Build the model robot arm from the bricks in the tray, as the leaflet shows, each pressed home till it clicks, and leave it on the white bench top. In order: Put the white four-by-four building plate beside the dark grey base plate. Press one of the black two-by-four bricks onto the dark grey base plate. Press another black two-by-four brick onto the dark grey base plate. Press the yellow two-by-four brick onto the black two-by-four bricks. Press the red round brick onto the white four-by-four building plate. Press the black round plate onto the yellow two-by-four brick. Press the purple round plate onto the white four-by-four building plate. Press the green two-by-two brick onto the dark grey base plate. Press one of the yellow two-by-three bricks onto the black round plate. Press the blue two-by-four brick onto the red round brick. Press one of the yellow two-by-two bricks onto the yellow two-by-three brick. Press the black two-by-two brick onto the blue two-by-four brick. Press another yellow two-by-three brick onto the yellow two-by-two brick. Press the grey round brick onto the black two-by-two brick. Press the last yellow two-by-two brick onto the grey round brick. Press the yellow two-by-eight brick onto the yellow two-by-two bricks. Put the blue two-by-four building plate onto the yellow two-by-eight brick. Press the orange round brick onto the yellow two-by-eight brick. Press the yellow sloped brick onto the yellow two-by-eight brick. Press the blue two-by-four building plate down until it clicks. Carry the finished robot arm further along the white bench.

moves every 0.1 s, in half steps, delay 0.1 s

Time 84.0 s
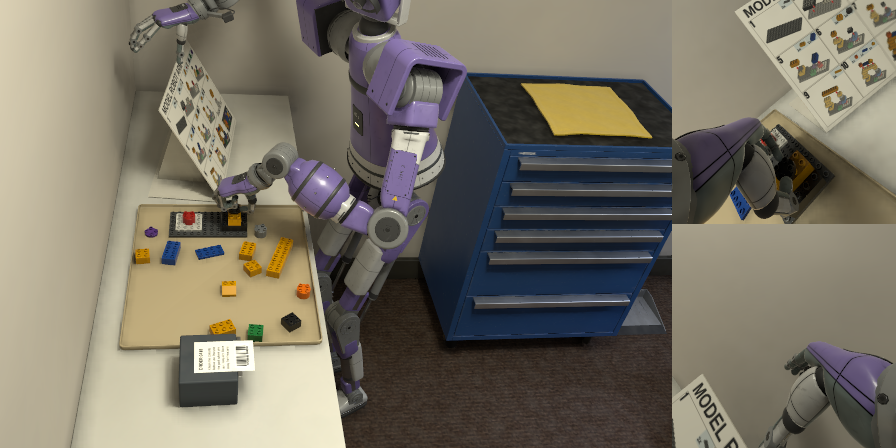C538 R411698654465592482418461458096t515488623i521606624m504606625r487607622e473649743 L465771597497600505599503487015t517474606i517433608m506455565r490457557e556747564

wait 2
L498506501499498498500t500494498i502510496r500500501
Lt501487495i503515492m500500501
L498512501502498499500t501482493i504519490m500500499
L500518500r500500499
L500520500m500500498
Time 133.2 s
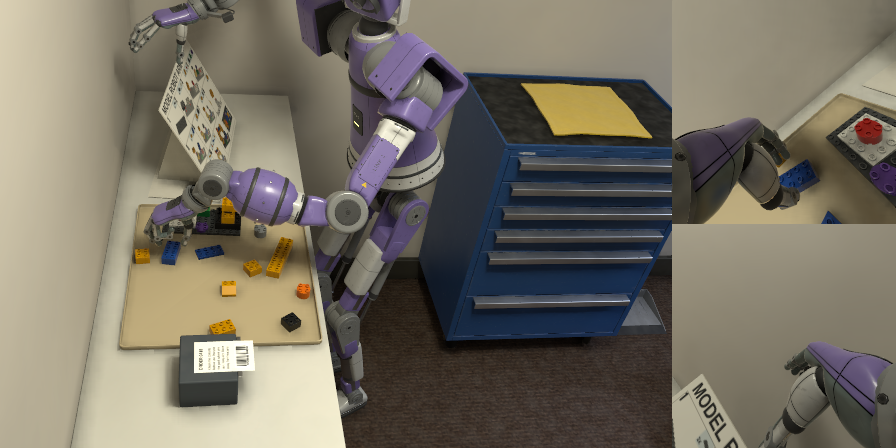C538 R410698654465592482418461458096t515488623i521606624m504606625r487607622e473649743 L432771564500600500600500499041t515481624i524425625m507426625r490460566e529735557

L502534499500508500500
L503534501
L500522500
L500512500
L500506500
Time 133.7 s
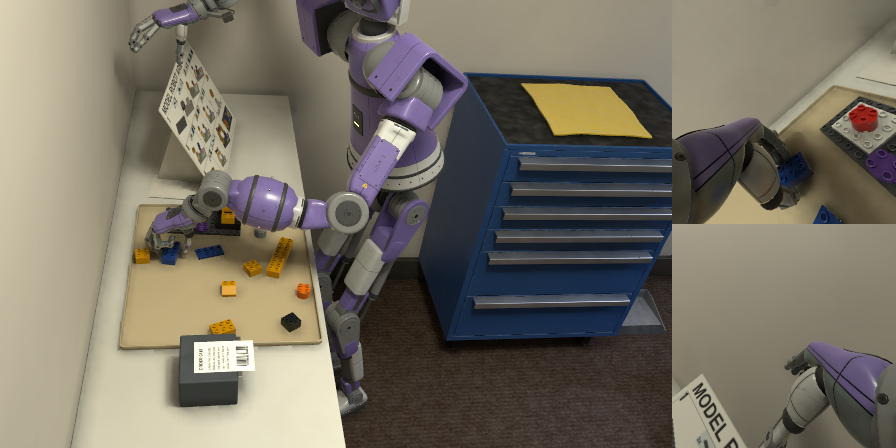C538 R410698654465592482418461458096t515488623i521606624m504606625r487607622e473649743 L432777564500600500600500495041t515481624i524425625m507426625r490460566e530736558

hold
hold
hold
Lt500495500i500504500m500505500
hold
Lm500505500
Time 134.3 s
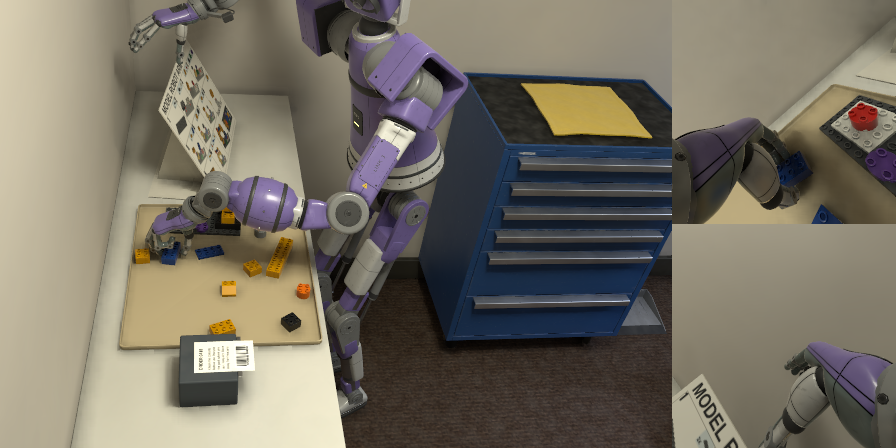C538 R410698654465592482418461458096t515488623i521606624m504606625r487607622e473649743 L432778564500600500600500495036t515479624i524427625m507428625r490460566e530736558

Lt500496500i500503500m500505500
Lt500496500i500503500m500505500
Li500503500m500502500
Lt500501500i500504501m500499500
Lt500496499i499500500m499503499
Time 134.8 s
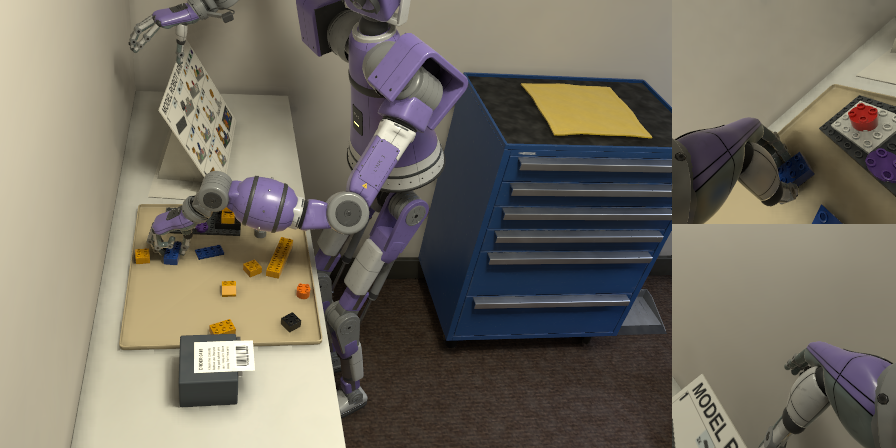C538 R410698654465592482418461458096t515488623i521606624m504606625r487607622e473649743 L432778564500600500600500495029t515476625i524431625m507432626r490460566e530736558

Lt500491498i499502499m499506498r500500498
Lt501484496i499504498m499508497r500500497
Li500506498
Li500506499r500500497
Lr500500497
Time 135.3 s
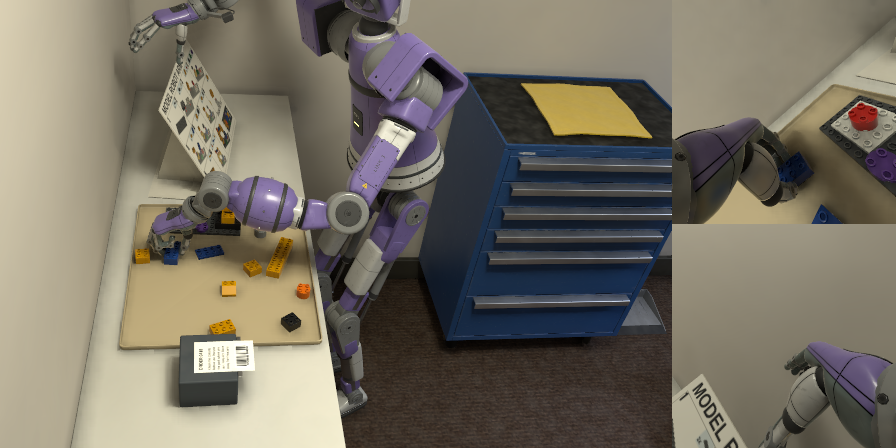C538 R410698654465592482418461458096t515488623i521606624m504606625r487607622e473649743 L432778564500600500600500495027t515474624i523432625m506433625r490460563e530736558

hold
Lr500500497
L501492504
L501478512
L501468530r500499498
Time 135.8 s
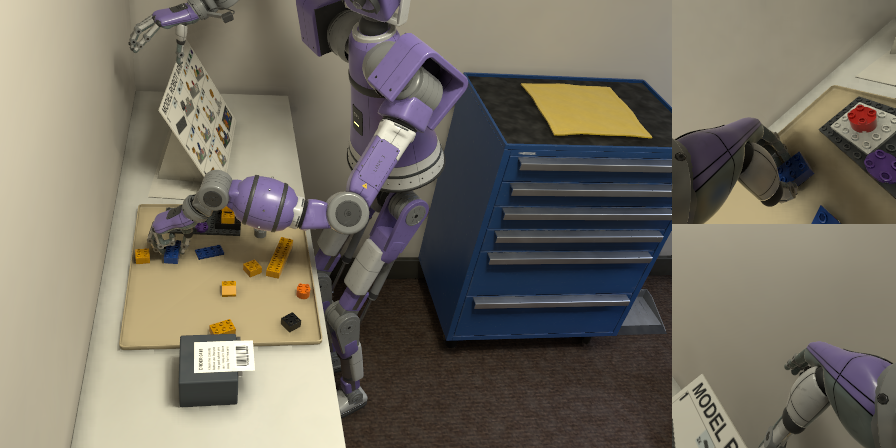C538 R410698654465592482418461458096t515488623i521606624m504606625r487607622e473649743 L432776565500600500600500495027t515474624i524432625m506433625r490460559e530736558

L503466554500498500500
L503466573
L501468577499498498500t500486497r500499499
L501472579500496500500
L502478578500496500500
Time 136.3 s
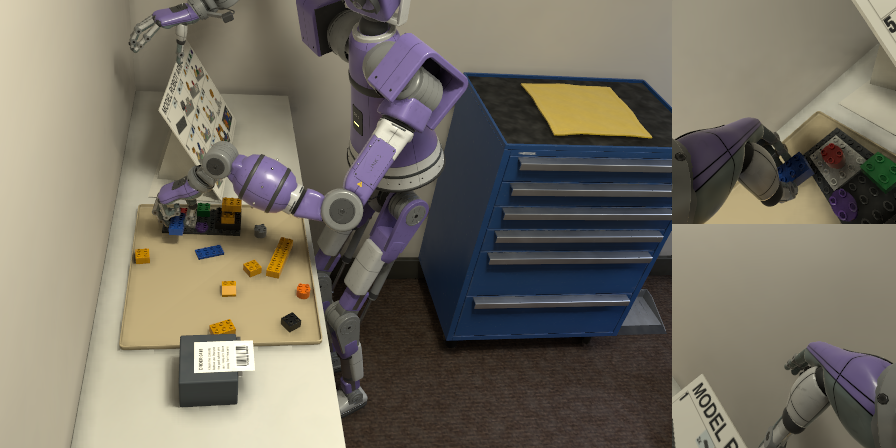C538 R410698654465592482418461458096t515488623i521606624m504606625r487607622e473649743 L432767581500600500600500497027t515474624i524432625m506433625r490458557e527737563

L504488570r500499499
L502498549500498500500e488502515
L501508533e493496500
L500512517e497494495
L500512507e499496496
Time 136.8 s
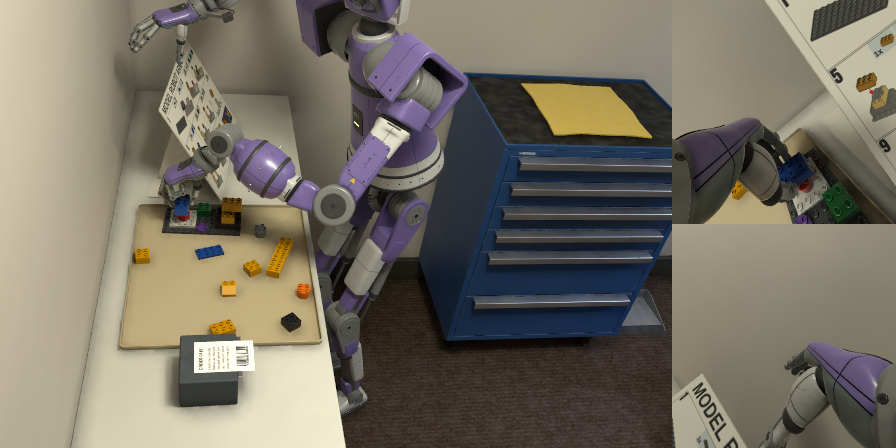C538 R410698654465592482418461458096t515488623i521606624m504606625r487607622e473649743 L433766596500600500600500500027t515474624i524432625m506433625r490457556e524739568

hold
L501502502
hold
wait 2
L500508500500498500500
L499514503
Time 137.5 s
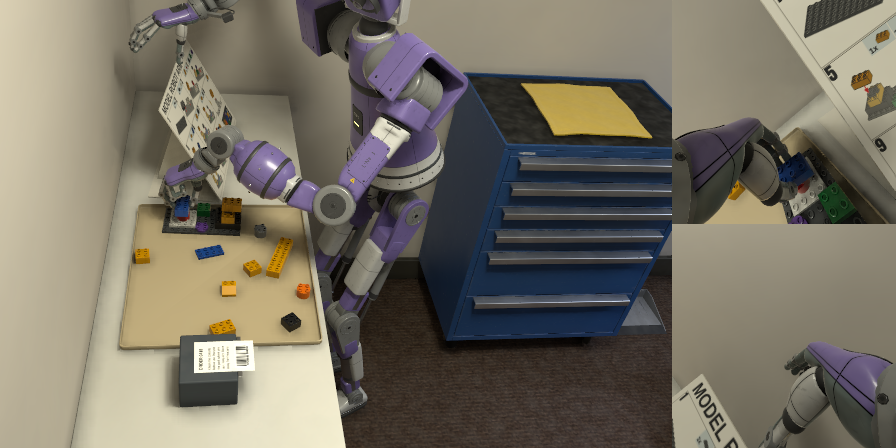C538 R410698654465592482418461458096t515488623i521606624m504606625r487607622e473649743 L433767597500600500600500500027t515474624i524432625m506433625r490457556e524738568

L499510503500498500500
hold
L500504500
hold
hold
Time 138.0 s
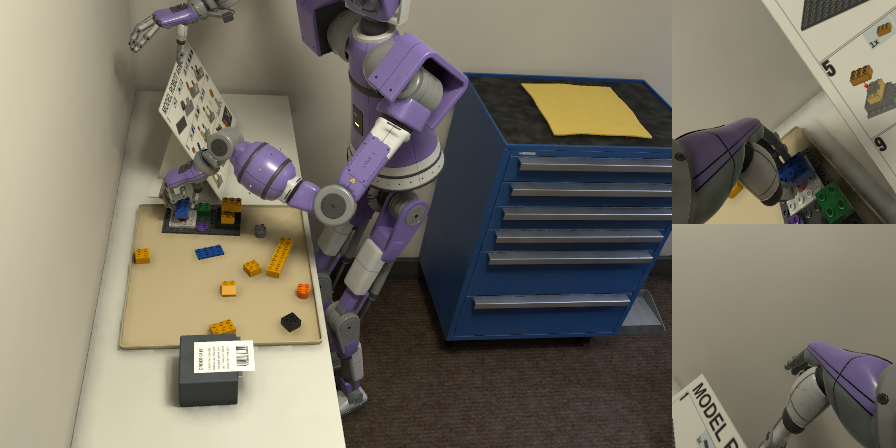C538 R410698654465592482418461458096t515488623i521606624m504606625r487607622e473649743 L433769597500600500600500501027t515474624i524432625m506433625r490457556e524739568

L499504498
L498504497500498500500
hold
L500502500
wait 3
L499504498500498500500t502478493i498510497m500511496r500500501
L498504497t503467487i498516495m500516494
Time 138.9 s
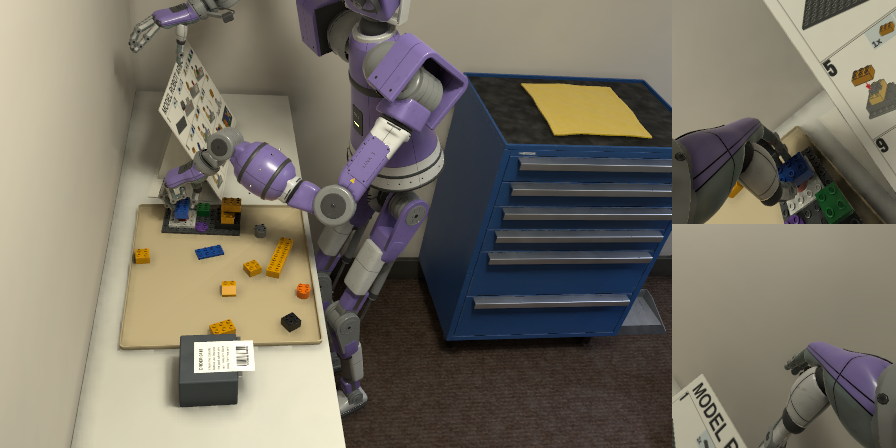C538 R410698654465592482418461458096t515488623i521606624m504606625r487607622e473649743 L433769597500600500600500502027t515474624i524432625m506433625r490457556e524739569

L498510497t504466487m500517494
L499516498i498516495
L500520500r500500499
L500520500i498516495
L502520499
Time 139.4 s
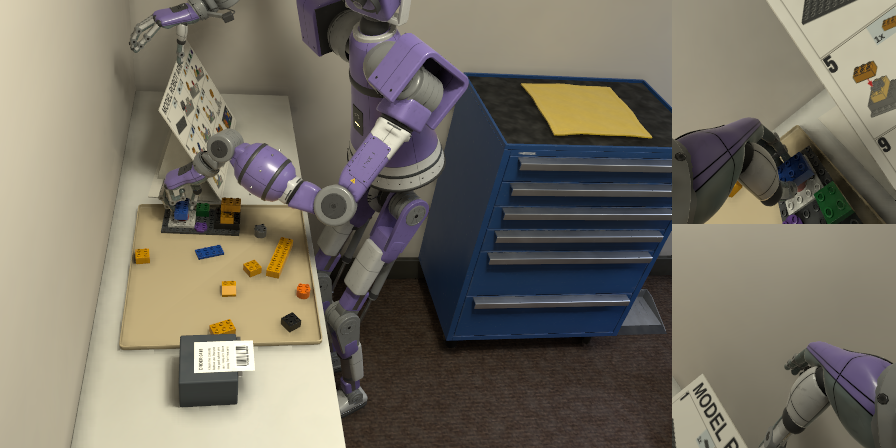C538 R411698654465592482418461458096t515488623i521606624m504606625r487607622e473649743 L432770597499600500600501503025t515474624i523433625m507434625r490457556e525739569

hold
L501512497t504466486i499515496m498517493
L502504499
L502504499
L499504498
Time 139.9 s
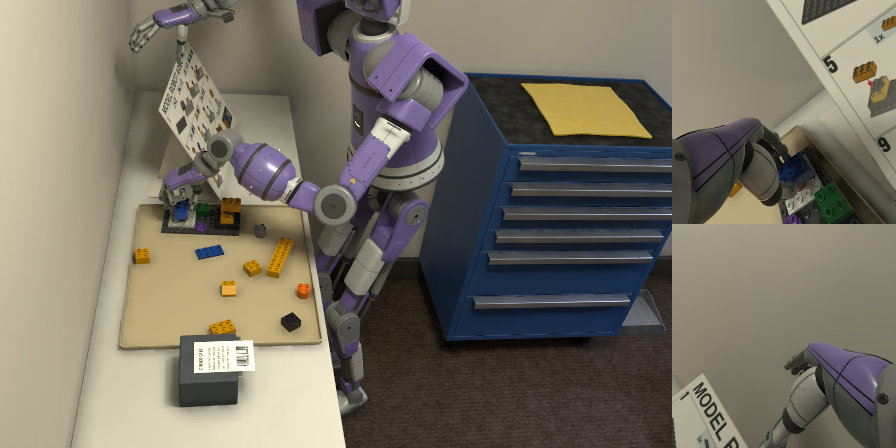C538 R411698654465592482418461458096t515488623i521606624m504606625r487607622e473649743 L432770597499600500600501503025t515473624i524433625m506433625r490457555e524739569

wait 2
Lt503474491i498512497m500513495
Lt501491498i499504499m500505499
Lt500501500i500499500m500499500
Lt500501500
Lt500501500i501498500m500498500
L502502499t500501500i500498500m500498500
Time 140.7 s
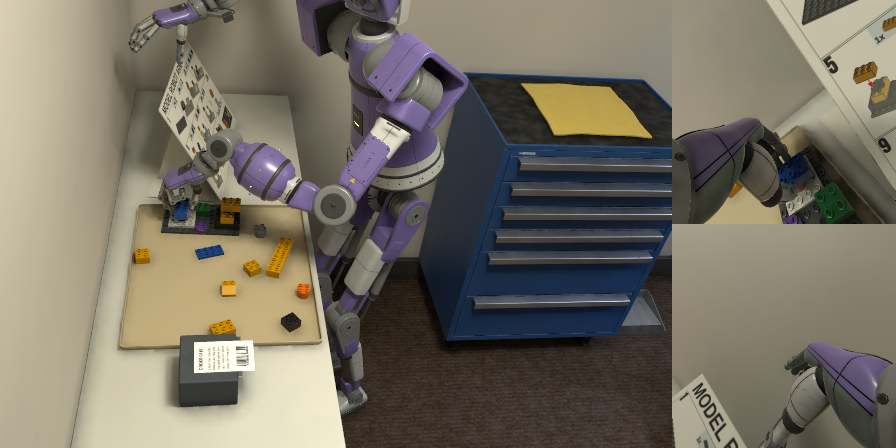C538 R410698654465592482418461458096t515488623i521606624m504606625r487607622e473649743 L432770597499600500600501503029t514476624i523431625m506432625r490457555e524739569

Lt500506500i500494500m500494500r500501502
Lt500509500i500491500m500491500r500501505
Lt501507500i500493500m500493500r500501505
Lt501503500i500498500r500501505
Lr500501505
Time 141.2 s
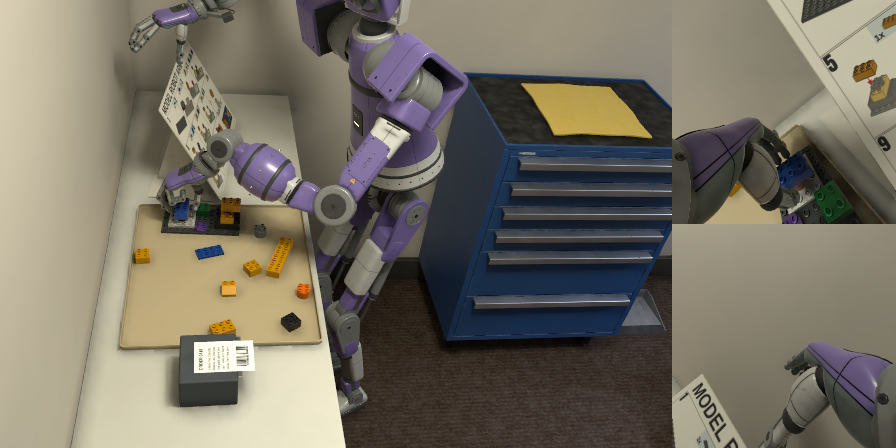C538 R410698654465592482418461458096t515488623i521606624m504606625r487607622e473649743 L432770597500600500600500503045t514484624i524423625m506423626r490458560e525739569

Li500501500r500501505
L500498500
L500494500
L502488499m501500500
L509478492500496500500
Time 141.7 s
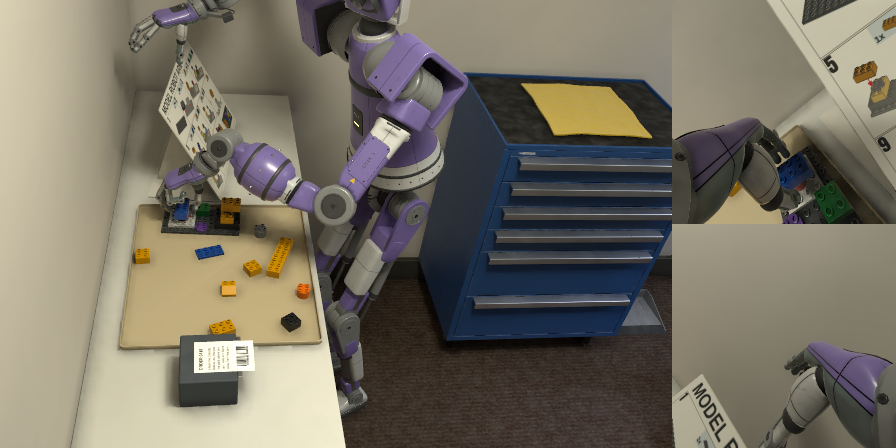C538 R410698654465592482418461458096t515488623i521606624m504606625r487607622e473649743 L433770597500600500600500503046t515484624i524423625m506423625r490460566e524739569

L523468480500490500500
L543474461500484500500
L564488444500476500500
L574500438501474497500
L573506436501474497500
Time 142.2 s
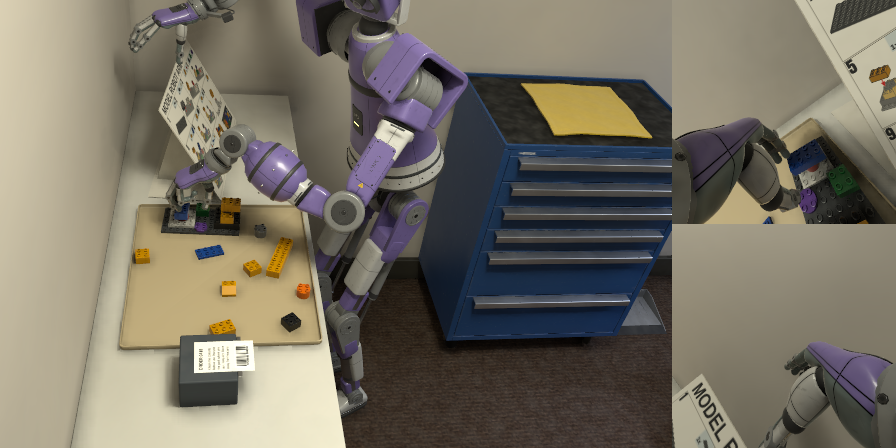C538 R410698654465592482418461458096t515488623i521606624m504606625r487607622e473649743 L442764589499600500599501515046t515484624i524423625m507423625r490460566e532740564

L571510437500472500500e570506467
L571510437500472500500
L573508436501474497500
L573508436501474497500
L572510439499474498500
